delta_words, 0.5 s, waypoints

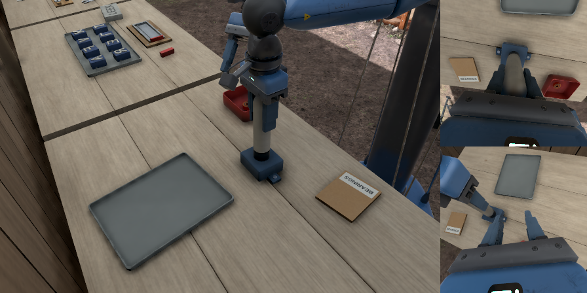R 10 400 700, -36 71 -61, -86 0 51, 47. L 59 448 574, 0 100 0, -50 0 87, 38. Base. Camera 591, -5 67 74, 100 7 0

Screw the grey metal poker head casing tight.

R right 0 L right 1 away 2 tipaway 1 cw 6 open 15 B500500500
